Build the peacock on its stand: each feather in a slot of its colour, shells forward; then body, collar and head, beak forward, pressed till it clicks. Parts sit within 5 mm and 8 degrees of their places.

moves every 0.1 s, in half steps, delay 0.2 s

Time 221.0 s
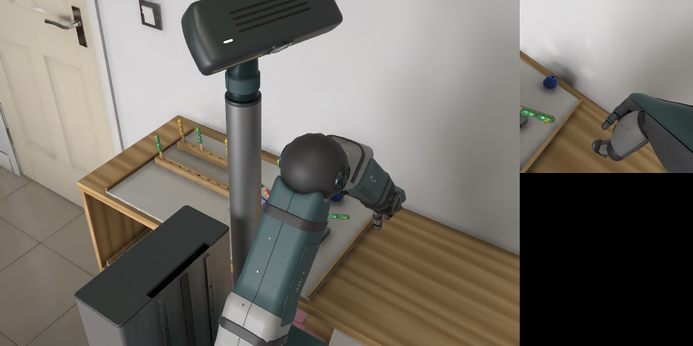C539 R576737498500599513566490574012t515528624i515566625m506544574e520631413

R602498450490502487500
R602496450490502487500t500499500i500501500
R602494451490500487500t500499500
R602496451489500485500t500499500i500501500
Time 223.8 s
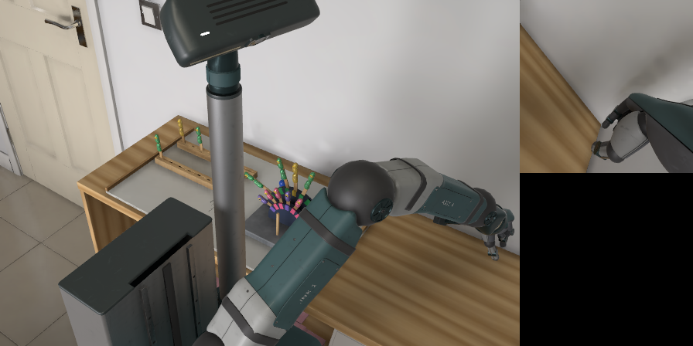C539 R631734474528596490563489577016t515525624i516569625m506544574e537642413

B453500501
R499500498 B449500501
B444500501
B441500502
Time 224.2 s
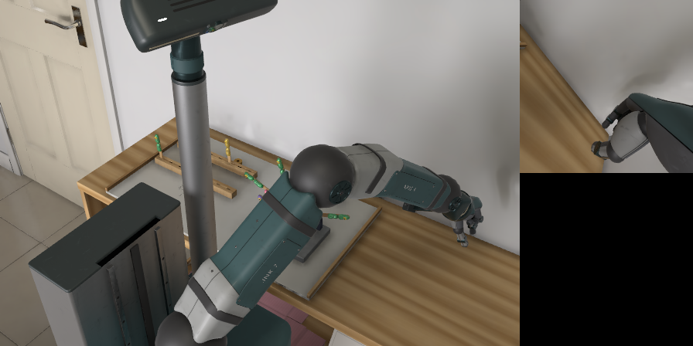C539 R616734485528596490563489577016t515525624i516569625m506544574e524642423

B437500502
B434500502
B430500502
B428500502
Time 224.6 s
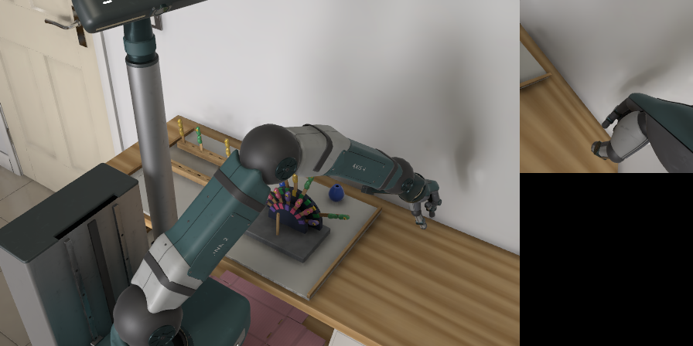C539 R596734501528595490563489577016t515525624i516569625m506544574e504642437

B426500502
B424500502
B423500502
B422500502
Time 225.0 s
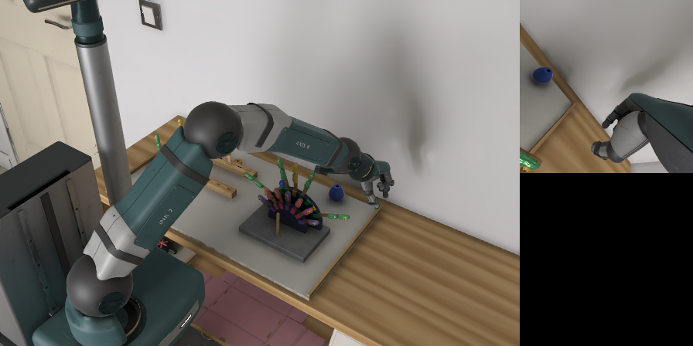C539 R571734519528595491562489577016t515525624i516569625m506544574e480642455

B421500502
B421500502
B421500502
B422500502
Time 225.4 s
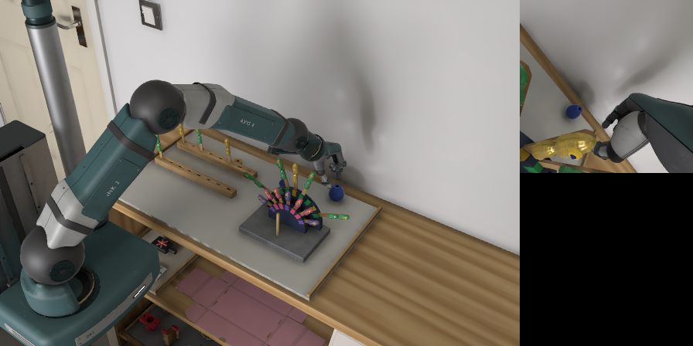C539 R545734538528595491562489578016t515525624i516569625m506544574e454642474

B423500502
B425500502
B426500502
B428500502
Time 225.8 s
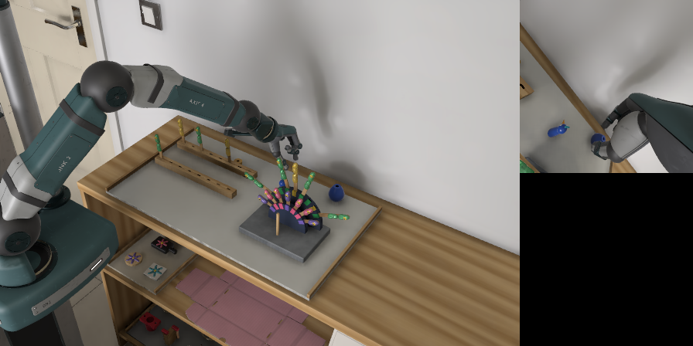C539 R518734558528595491562489578016t515525624i516569625m506544574e428642493

B431500502
B435500502
B438500501
B441500501
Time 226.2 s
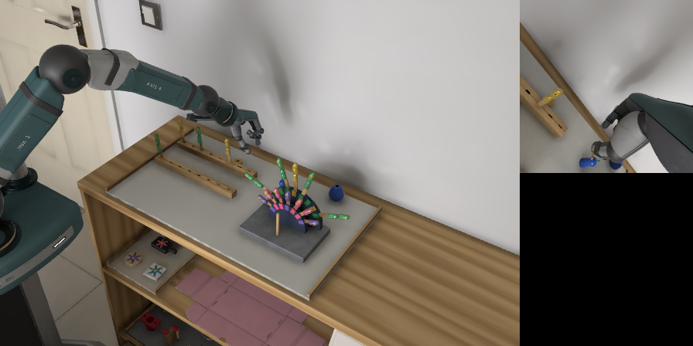C539 R494734575528595491561489578016t515525624i516569625m506544574e403642510

B444500501
B449500502
B454500501
B459500501
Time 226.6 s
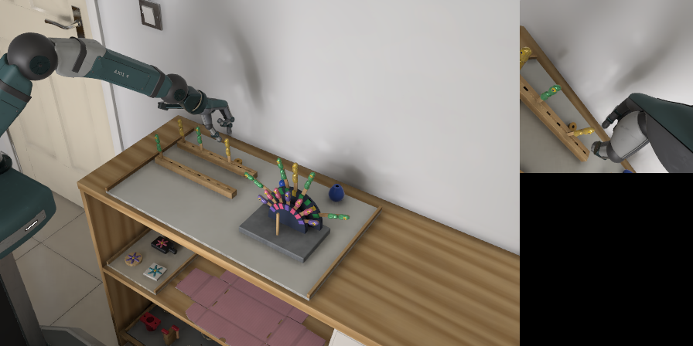C539 R474734589528595491561489579016t515525624i516569625m506544574e383642525

B463500501
B468500501
B474500501
B480500500
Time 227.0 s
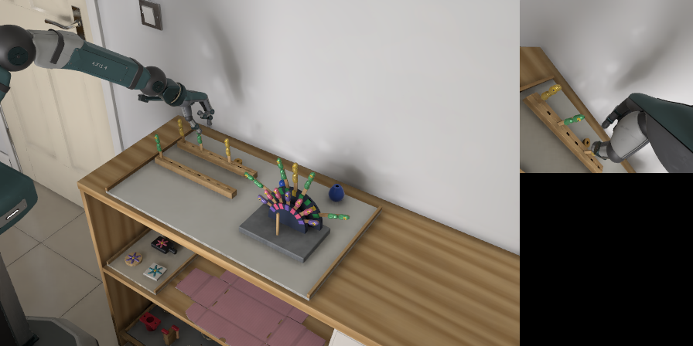C539 R460734599528595491561489579016t515525624i516569625m506544574e368642535

B485500500
B490500500
hold
hold
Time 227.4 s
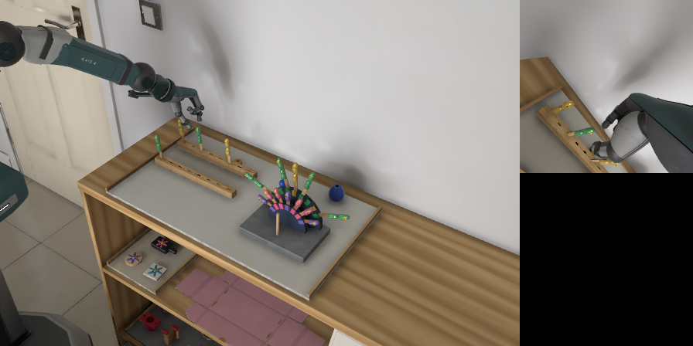C539 R453734604528595491561489579016t515525624i516569625m506544574e361642540

hold
hold
hold
hold
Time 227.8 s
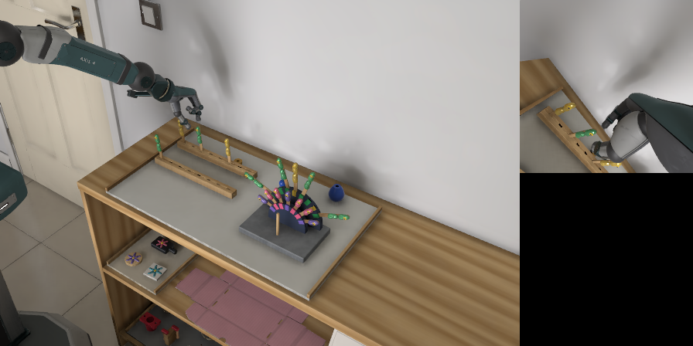C539 R453734604528595491561489579016t515525624i516569625m506544574e360642541

hold
R519502492497500499500
R540504481494500495500
R566508471492500494500
R581510464491500492500
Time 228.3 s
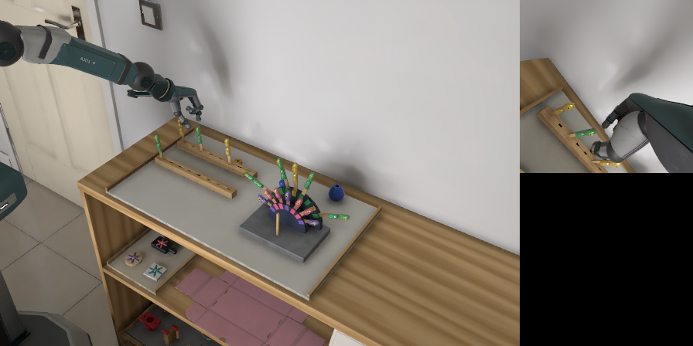C539 R454734604529595491560489579016t515525624i516569625m506544574e361643541

R588510460491500492500
R584512459491500492500
R560522471492500494500
R534532483
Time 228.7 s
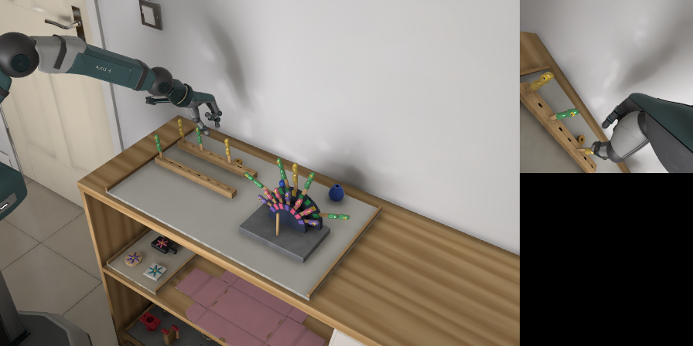C539 R469736597533593485560492580016t515525624i516569625m506544574e368650540

R514532491
R506524494499500498500
R501512497
R500504500
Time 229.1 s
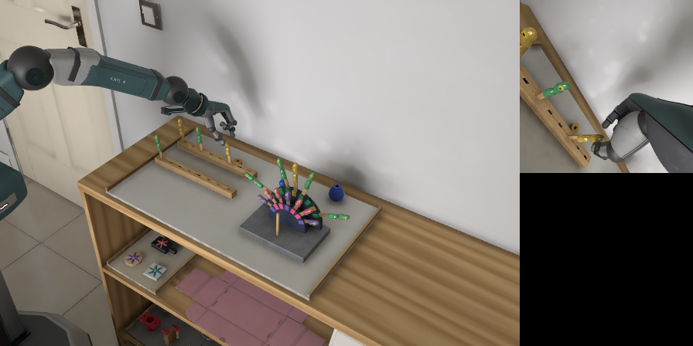C539 R478742593535592482560493580016t515525624i516569625m506544574e374658540

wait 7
R498500501
hold
hold
hold
